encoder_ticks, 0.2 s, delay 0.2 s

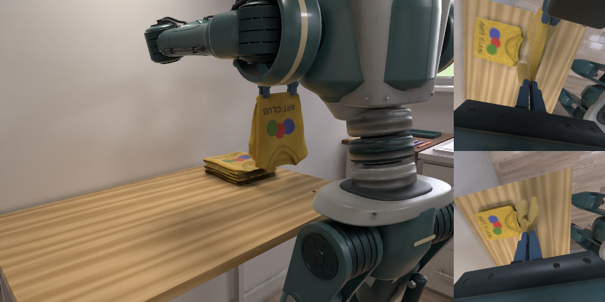R joints 116 41 -107 113 -71 78 145, 407 -132 1103, 1 9 -100, -98 -21 -3, 3. L joints 89 15 -76 105 89 -99 11, 388 -14 1104, 7 -7 -100, -98 -21 -5, 5. Torso joints 464. Base. Camera -476 596 1186, 85 -47 -23, -49 -87 -2
3365,2515,827,3331,1244,2938,3698,3,3066,2223,1180,3245,3062,919,2175,5,464,0,0,2048

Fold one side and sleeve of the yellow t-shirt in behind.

3365,2515,827,3331,1244,2938,3699,4,3066,2223,1180,3245,3062,918,2174,5,464,0,0,2048
